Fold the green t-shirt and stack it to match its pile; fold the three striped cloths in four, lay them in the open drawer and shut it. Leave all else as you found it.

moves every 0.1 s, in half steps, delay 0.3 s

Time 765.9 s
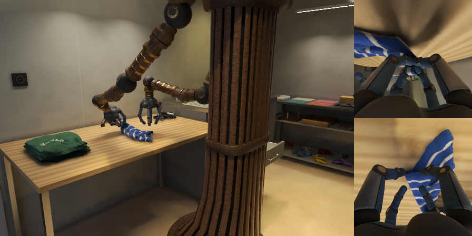C514 R451610677501600500400501499059t500460679i539500679m500539679r461500679e542555625 L398618702540571558413550498001t500512675i509502673m502491674r490503674e433532585

hold
R504498501
hold
hold
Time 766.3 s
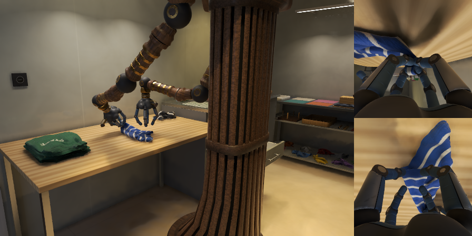C514 R447611677501600500400501499059t500460679i539500679m500539679r461500679e537552625 L397618702540571558413550498001t500512675i509502673m502491674r490503674e433532585

R492514497
R485528497
R482532497
R481532499
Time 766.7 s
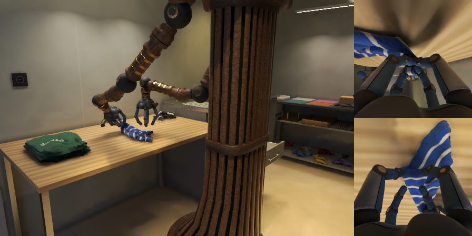C514 R446611677500600501400500499059t500460679i539500679m500539679r461500679e537553625 L398618702540571558413550498001t500512675i509502673m502491674r490503674e433532585

R481532499e473486500
R484532498
R492526497
R498518499
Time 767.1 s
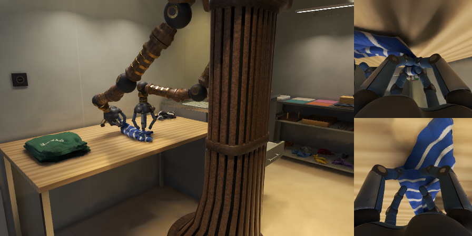C514 R442619677501600500400501499059t500460679i539500679m500539679r461500679e534551626 L398618702540571558413550498001t500512675i509502673m502491674r490503674e433532585

R503514500
R504514501
R504516501
R503514500
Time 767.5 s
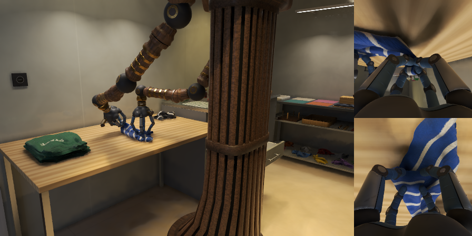C514 R440625676500600500400500499059t500460679i539500679m500539679r461500679e531550625 L398618702540571558413550498001t500512675i509502673m502491674r490503674e433532585

R503508500
R503502500
hold
hold
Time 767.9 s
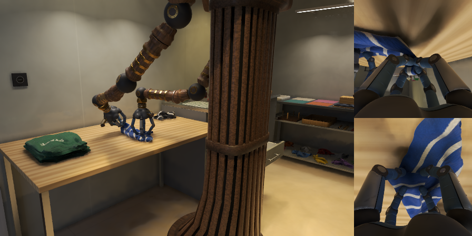C514 R440628676500600500400500499059t500460679i539500679m500539679r461500679e532550626 L398618702540571558413550498001t500512675i509502673m502491674r490503674e433532585

hold
hold
R503498500
hold
hold
R503502500
R503506500
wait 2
Rt500501500 L503498500
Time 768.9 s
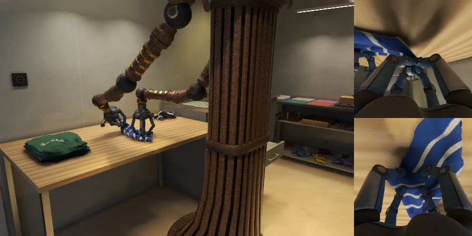C514 R440629676500600500400500499059t500460679i539500679m500539679r461500679e532550626 L398618702540571558413550498001t500512675i509502673m502491674r490503674e433532585

R504504501
R504506501500500500500
hold
Rm501500501
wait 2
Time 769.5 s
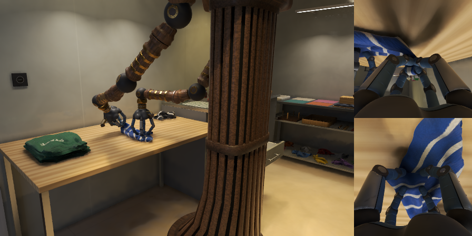C514 R440629676500600500400500499058t500461679i539500678m500539679r461500679e532550626 L398618702540571558413550499001t500512675i509502673m502491674r490503674e433532585

Rt500504500i497500500m501496500r504500500
R503506500t500510496i487500495m500486495r514500495
R502506501t500522490i470500486m500470485r530500485
Rt500530483i458500475m500458474r542500474
R500500503t500524486
Rt500515492i480500488m500478487r521501487
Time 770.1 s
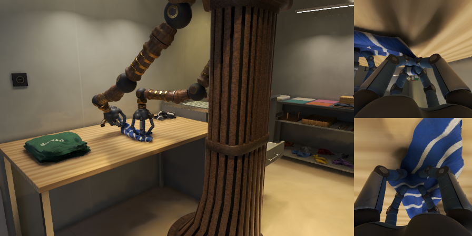C514 R439630676500600500400500499044t500468677i532500676m500531676r468500677e532550626 L398618702540571558413550498001t500512675i509502673m502491674r490503674e433532585

R502498501
Rr521501488
R502500501t500515491i479501486m501477485r522501486
Rt500516491r523502485
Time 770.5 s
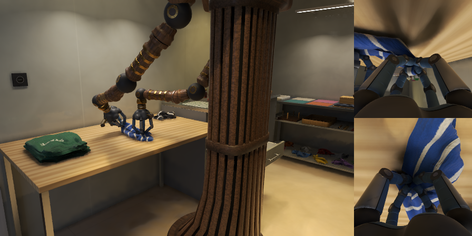C514 R439630677500600500400500499011t500483670i512500667m499514668r486499667e531549627 L398618702540571558413550499001t500512675i509502673m502491674r490503674e433532585

Ri478501485m501477484
Rt500517490i477501484m501476484r524502484
Rt500517489m501475483r525501483
Rt500518489i476501483
Rm501474482
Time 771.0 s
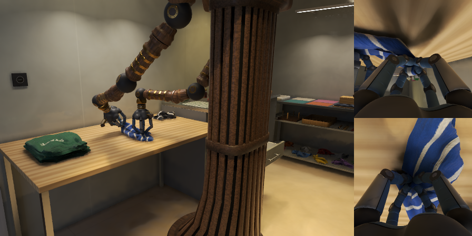C514 R439630677500600500400500499010t500484672i512499670m499513670r487499670e531549627 L398618702540571558413550499001t500512675i509502673m502491674r490503674e433532585

Rr526502482
Rt500519488i475501482m501473481
hold
Rr527501481
Rt500520487i474501481
Rm501472480
hold
Rr528501480
Ri474501480
R506498502 L503496500
R507488505 L501492498
R507482505i473501480m501471479 L502490497
R508480503t500520486r528501479 L504490498
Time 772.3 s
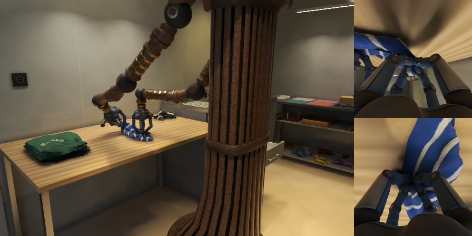C514 R439629677500600500400500499010t500484673i512499671m499513671r487499671e530549627 L398618702540571558413550499001t500512675i509502673m502491674r490503674e433532585

R508478503 L504490498
R505478503t500521486i473501479 L502490497
R506480502 L502492497
R507478505 L504492498
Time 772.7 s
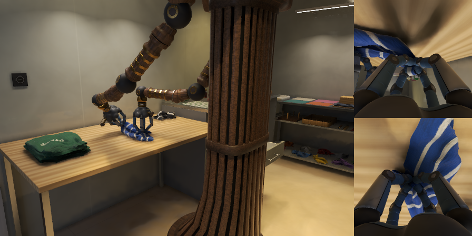C514 R440626678500600500400500499009t500484674i512499671m499513672r487499672e531550627 L397617701540571558413550498001t500512675i509502673m502491674r490503674e433533584

R507478505r529501479 L504490498
R508480503 L501490498
R506478502 L501492498
R505478503m501471478 L502492497
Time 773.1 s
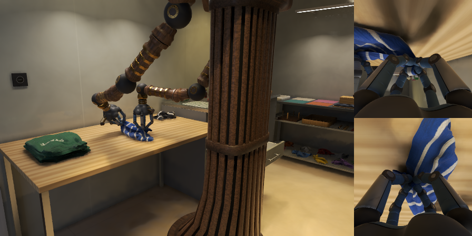C514 R440622679500600500400500499009t500484674i512499671m499513672r487499672e532550627 L397616701540571558413550498001t500512675i509502673m502491674r490503674e433533583

R507480505e488492496 L502490497
R507480505 L503490500
R504486501 L503494500
R504494501
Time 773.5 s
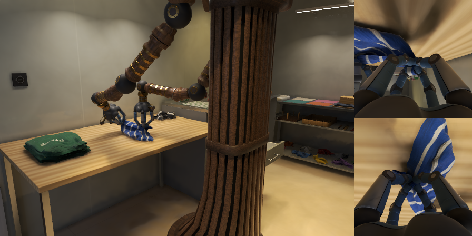C514 R441617680500600500400500499009t500484674i512499672m499513672r487499672e532550627 L397614701540571558413550499001t500512675i509502673m502491674r490503674e433533583

hold
hold
hold
hold
L506496499
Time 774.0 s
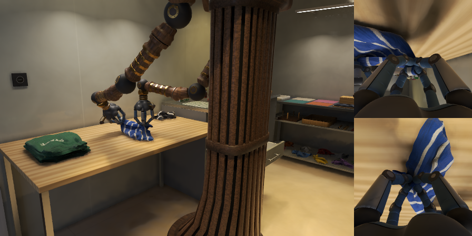C514 R442614680500600500400500499009t500484674i512499672m499513672r487499672e532550626 L397613701540571558413550499001t500512675i509502673m502491674r490503674e433533582

L507494500
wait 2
R508480503503500502500 L508482486499496502500e499510474
R514464505504500505500 L511466474496490502500
R517458504505500506500 L513458468495488504500
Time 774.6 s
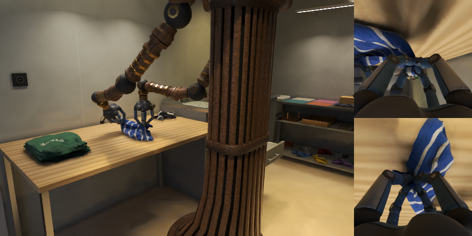C514 R442614680500600500400500499009t500484674i512499671m499513672r487499672e532550626 L397613701540571558413550498001t500512675i509502673m502491674r490503674e433533582

R518460506505500506500 L514458470496490502500
R517462507505500506500 L512460472494490501500
R516462509507500505500 L510462473494490501500
R515462506507500505500 L510462473494490501500
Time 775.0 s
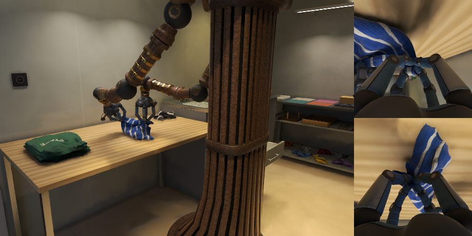C514 R444607681496600504400496499009t500484674i512499672m499513672r487499672e535551625 L398606695534573559413548491001t500512675i509502673m502491674r490503674e436539572

R515460506505500506500 L511462471494490501500
R517460507505500506500 L512460472496490502500
R517460507505500506500 L512460472494490501500
R515460506505500506500 L511460474493490503500
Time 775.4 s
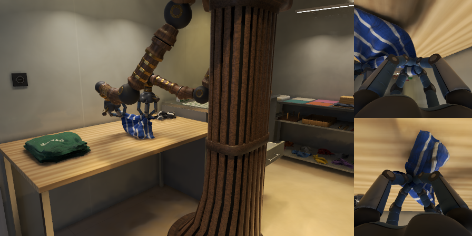C514 R447599683492599508400492498009t500484674i512499672m499513672r487499672e540554625 L400598689528576559413546481001t500512675i509502673m502490674r490503674e440545563

R515462506507500505500 L510462473493490503500
R515462506507500505500e503500495 L510462473494490501500
R515460506505500506500e503500495 L510462473496490502500
R515460506505500506500 L512460472496490502500
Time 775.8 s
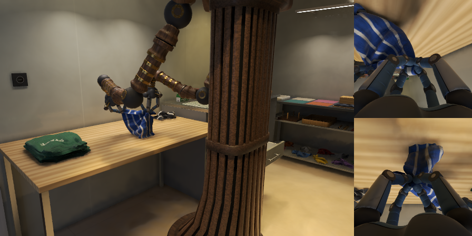C514 R450590685487598513401487498009t500484674i512499672m499513672r487499672e544556625 L402589683521579557414543472001t500512675i509502673m502490674r490503674e445548558

R515462506505500506500 L514460473494488501500e505504486
R514462508505500506500 L517462480496486502500
R513462506507500505500 L520462482497482500500
R511462505507500505500 L523460485498480499500
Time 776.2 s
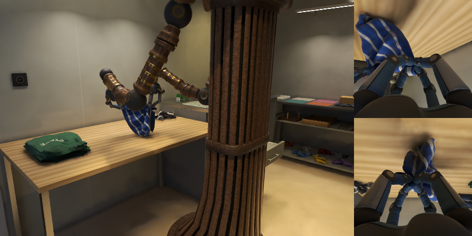C514 R452581686482597517402482497009t500484674i512499672m499513672r487499672e546556625 L403581676515581557417541463001t500512675i509502673m502490674r490503674e450551554

R510462507505500506500 L523460485500482500500
R510460507507500507500 L525462486500482500500
R511460505507500507500 L525462486500480500500
R511462505505500506500 L523462485500480500500
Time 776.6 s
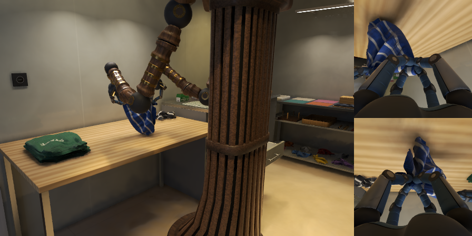C514 R454574688479595521402479496009t500484674i512499672m499513672r487499672e548557625 L406573673508582557422540452001t500512675i509502673m502490674r490503674e455554552

R511462508505500506500 L522460486500480500500
R511462508507502507500 L523462485500480500500
R510464507508502506500 L523462485500480500500
R511462505507500505500e492498494 L523460485500480500500
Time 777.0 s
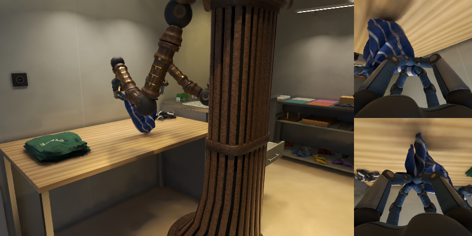C514 R456564689473593526404473495009t500484674i512499672m499513672r487499672e548557626 L411564669498582557431541440002t500512675i509502673m502490674r490503674e462557552

R513460506505500506500e492496494 L522460486500480500500
R510462507507500507500e495498497 L522462486498480499500
R510462507507500507500 L525462486497482500500
R511462508505500506500r529501478 L523460485499480502500
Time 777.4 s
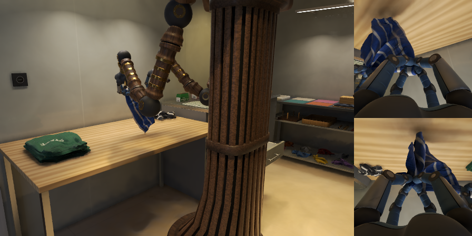C514 R457557691469590530405470494009t500484674i512499672m499513672r487499672e548557626 L415556666490582557441541431002t500512675i509502673m502490674r490503674e467559553

R511462508505500506500 L523460485500480500500
R513462506507502507500 L523462485500480500500
R513462506508502506500 L520462485500480500500
R513462509508502506500 L520462485500480500500
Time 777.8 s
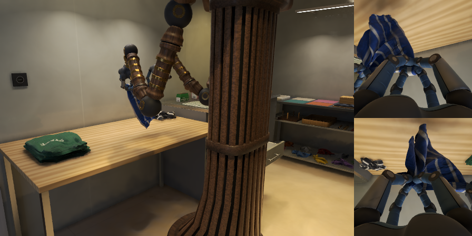C514 R459547693464587535407465492009t500484674i512499672m499513672r487499672e547557625 L420547662480582554453541421002t500512675i509501673m502490674r490503674e468559555

R513464509505502506500 L519464484499480502500
R510478507 L511476488
R508492506502502501500
L497500498498498499500
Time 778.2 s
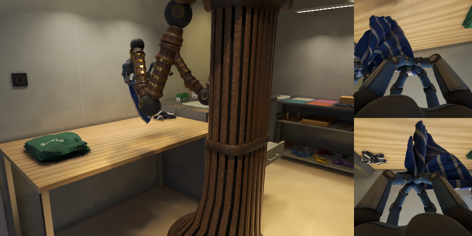C514 R460539694460583539409461490009t500484674i512499672m499513672r487499672e546557625 L425538659472582551466541415002t500511675i509501673m502490674r490503674e467558557

hold
hold
hold
hold
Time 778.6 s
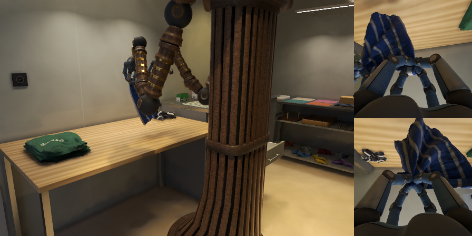C514 R460537694459582540409460489009t500484674i512499672m499513672r487499672e546556625 L426536658471582549469541414002t500511675i509501673m502490674r490503674e465558558

hold
hold
hold
hold
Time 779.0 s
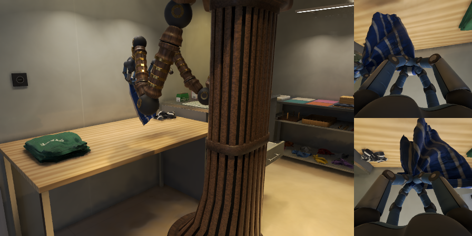C514 R460536694459582540409460489009t500484674i512499672m499513672r487499672e546556625 L426536658471582549469541414002t500511675i509501673m502490674r490503674e465557558

hold
hold
hold
hold
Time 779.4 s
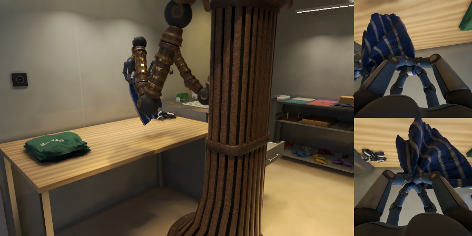C514 R460537694459582540409460489009t500484674i512499672m499513672r487499672e546556625 L426536658471582549469541414002t500511675i509501673m502490674r490503674e465557558

hold
hold
hold
hold
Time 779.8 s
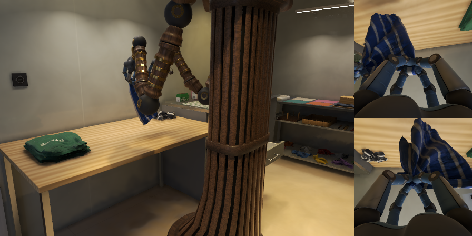C514 R460536694459582540409460489009t500484674i512499672m499513672r487499672e546556625 L426536658471582549469541414002t500511675i509501673m502490674r490503674e465557558

hold
hold
hold
hold
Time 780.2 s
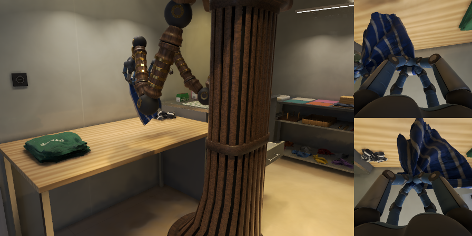C514 R460536694459582540409460489009t500484674i512499672m499513672r487499672e546556625 L426536658471582549469541414002t500511675i509501673m502490674r490503674e465557558

hold
hold
hold
hold
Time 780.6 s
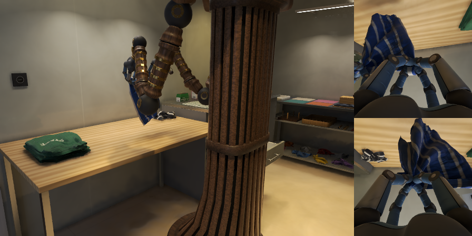C514 R460536694459582540409460489009t500484674i512499672m499513672r487499672e546556625 L426536658471582549469541414002t500511675i509501673m502490674r490503674e465557558

hold
hold
hold
hold
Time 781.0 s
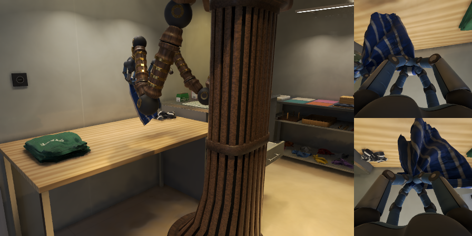C514 R460536694459582540409460489009t500484674i512499672m499513672r487499672e546556625 L426536658471582549469541414002t500511675i509501673m502490674r490503674e465557558

hold
hold
hold
hold
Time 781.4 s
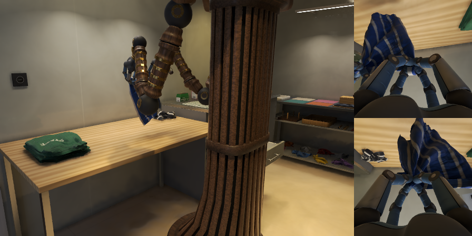C514 R460536694459582540409460489009t500484674i512499672m499513672r487499672e546556625 L426536658471582549469541414002t500511675i509501673m502490674r490503674e465557558

hold
hold
R523508489 L516506482499496502500
R539516473498502499500 L534512470497494500500
R546516469 L541514466498494499500
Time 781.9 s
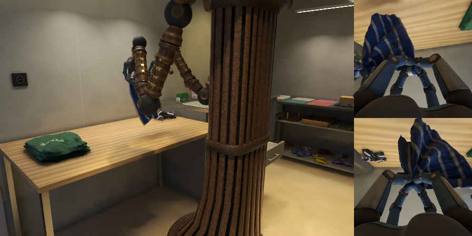C514 R460536694459582540409460489009t500484674i512499672m499513672r487499672e546556625 L426536658471582549469541414002t500511675i509501673m502490674r490503674e465557558

R545516468498502499500 L541516466498494499500
R542518468497502498500 L541518466496492499500
R540518467 L539518466496492499500
R539518466497502498500 L538518468496494499500
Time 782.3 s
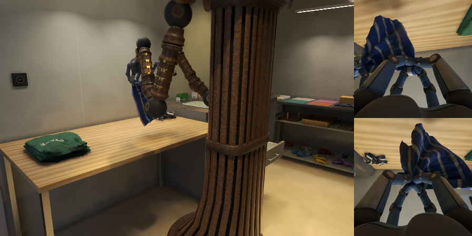C514 R467539688459582540409460489009t500484674i512499672m499513672r487499672e554559627 L433539653470582548472541413002t500511675i509501673m502490674r490503674e475561557

R536520469497500498500 L537520472496494499500
R518534488493500495500 L518534488492494497500
R497548508491502491500 L497548505490494493500
R483556517490500490500 L482556514490494493500
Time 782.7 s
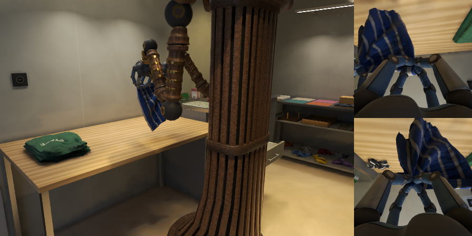C514 R474543681460583539408461490009t500484674i512499672m499513672r487499672e566563630 L440542646469583546476539411002t500511675i509501673m502490674r490503674e494564556

R482558519490500490500 L478558517490494493500
R486556517490502490500 L482556514490494493500
R490554515491502491500 L485554514490494493500
R491554516491500491500 L485554514490494493500
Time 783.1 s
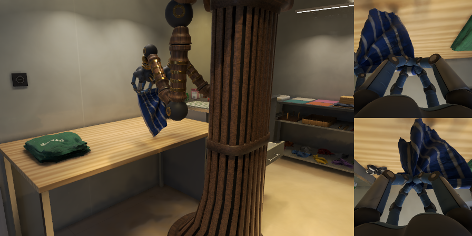C514 R474554682465588534406466492009t500484674i512499672m499513672r487499672e570563632 L440554647471588538482534408002t500511675i509501673m502490674r490503674e500564556

R487554518491500491500e481496492 L484552516490494493500
R481550523493500493500e472494488 L479548519490496493500e444496499
R477544525493500493500 L471544524492496494500e432492499
R475542529495502494500 L468542524495496494500e433490501
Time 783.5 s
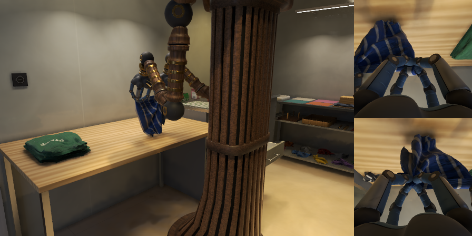C514 R471566685472592527404472494009t500484674i512499672m499513672r487499672e568563633 L437566650475592530488528405002t500511675i509501673m502490674r490503674e496564556

R475542529495502494500 L470540525495498494500
R478542528493502495500 L473540525495498494500
R478540528493502495500 L473538525495496494500
R478540528495500494500 L473538525495496494500
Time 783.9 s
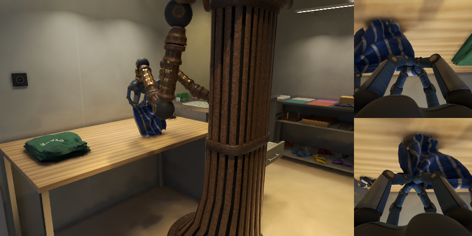C514 R465577691477595523403478496009t500484674i512499672m499513672r487499672e561561630 L431577656478595524492523403002t500511675i509501673m502490674r490503674e484563556

R476540530495500494500 L471540526495498494500
R476542530495502494500 L470540525495498494500
R476542530495502494500 L470540525493496495500
R476540530495502494500 L471540526493496495500
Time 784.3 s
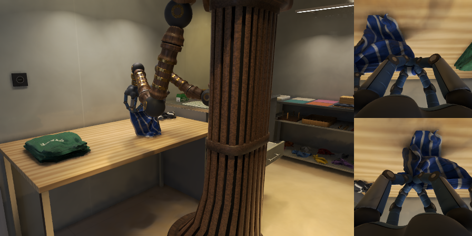C514 R459586696482597518402482496009t500484674i512499672m499513672r487499672e552559629 L425586662483597519496518402002t500511675i509501673m502490674r490503674e472560559

R479540529495502494500 L471538526495496494500
R479540529495500494500 L470538525495496494500
R476540530495500497500e451474514 L470538525495496494500
R476538530495502497500 L471536526495498494500
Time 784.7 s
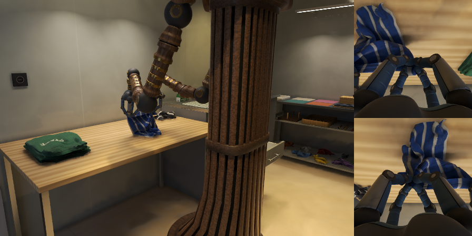C514 R452595702487598513401487498009t500484674i512499672m499513672r487499672e541555630 L419595668487598513499513401002t500511675i509501673m502490674r490503674e462556563

R476536530498502496500 L471532526495500497500
R475534531498502496500 L469528527497500498500
R475534531497502498500 L469528527498500496500
R475534531497500498500 L469528527498500496500
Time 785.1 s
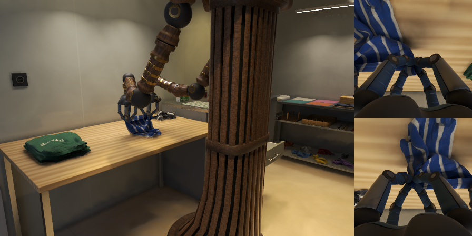C514 R446604708491599508400491498009t500484674i512499672m499513672r487499672e531550633 L413604674491599508501508400002t500511675i509501673m502490674r490503674e454551570

R475536531498500496500 L469528527498498496500
R475536531496502495500 L469528527495498497500
R475534531495502497500 L469530527495500497500
R477534533497502498500 L470530528497500498500
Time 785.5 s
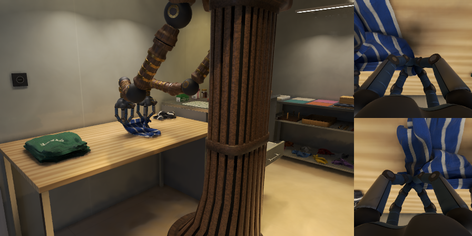C514 R439612715494600505400495498009t500484674i512499672m499513672r487499672e522544639 L406611680494600505501505400002t500511675i509501673m502490674r490502674e447545577

R478534531498502496500 L470528525497500498500
R476532530498500496500 L470526525498500496500
R478530528497500498500 L471524524498498496500
R490518517 L484514513
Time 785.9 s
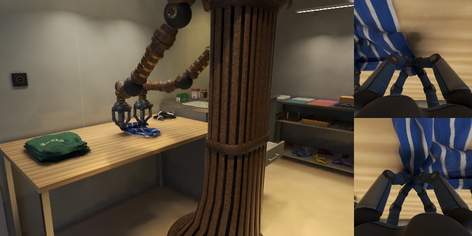C514 R433620722498600502400498499009t500484674i512499672m499513672r487499672e513535650 L400618687498600501501502400002t500511675i509501673m502490674r490502674e442538588

hold
L501496496
L499496494
R507500500
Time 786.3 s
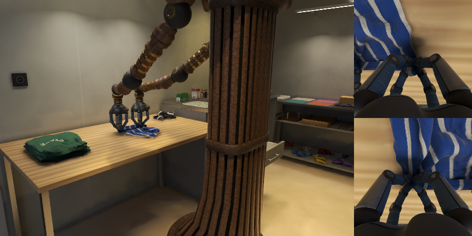C514 R428626726500600500400500498009t500484674i512499672m499513672r487499672e507525663 L395623691500600500502500400002t500511675i509501673m502490674r490502674e439530598

hold
Ri472501479
R506498502t500517489i477501484m501475483r524501483
Rt500506497i493501496m501491496r509501496
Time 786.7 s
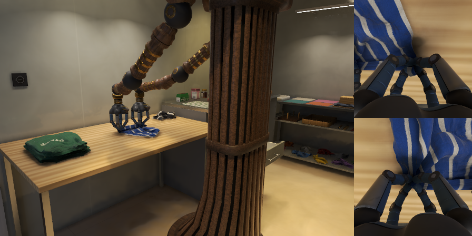C514 R428626726500600500400500498009t500484674i512499672m499513672r487499672e507525662 L395623691500600500502500400002t500511675i509501673m502490674r490502674e439530598

Rt500494503i509501505m501507505r492501505
Rt500491504i513501506m501511506r488501506
Rt500491504i513501507m500513506r487500506
Ri508500504r492500504
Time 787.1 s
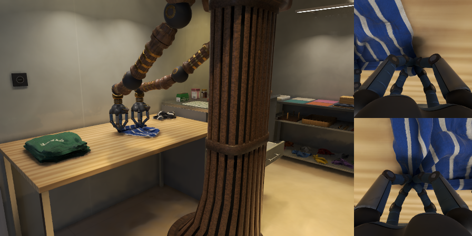C514 R428626726500600500400500498010t500484675i512499672m499514673r487499673e507525662 L395623691500600500502500400002t500511675i509501673m502490674r490502674e439530598

Rt500499501i502500501m500503501r497500501
hold
Rm500499500r501499500
R505496496
